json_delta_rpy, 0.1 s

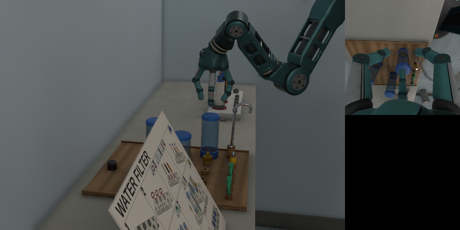R 406 229 177, 1 0 -100, -97 25 -1, 63, tips 0 -40 153, 35 20 153, -35 20 153. Base. Camera -17 1489 554, 38 -87 -31, -91 -41 1

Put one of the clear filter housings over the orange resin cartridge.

{"arm": {"position": {"x": -5.3, "y": 17.0, "z": 0.0}, "rotation": {"roll": -0.2, "pitch": 0.0, "yaw": 0.9}}}
